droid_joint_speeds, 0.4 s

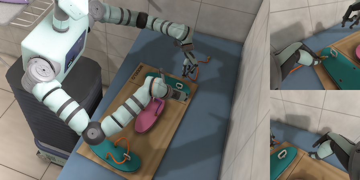R joints 74 35 -40 93 67 -80 99, 639 3 915, 4 57 -82, 100 -7 0, 11, tips 13 23 104, 13 56 106, 5 37 62. L joints 56 51 -23 86 103 -75 44, 626 186 862, -17 -55 -81, -97 26 3, 0, tips 15 -32 105, 15 -46 106, 5 -37 56. Torso joints 152. Base. Camera 683 -774 1874, -20 60 -78, 94 35 3

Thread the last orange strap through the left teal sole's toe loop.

[0.00, 0.00, 0.00, 0.00, 0.00, 0.00, 0.00, 0.86, 0.000, 0.000, 0.000, 0.000, 0.000, 0.000, 0.000, 0.000, 0.000, 0.00, 0.00, 0.00, 0.00, 0.00, 0.00, 0.00, 1.00, 0.000, 0.002, 0.003, 0.000, -0.003, 0.002, 0.000, -0.003, 0.000, 0.000, 0.000, 0.000, 0.000]
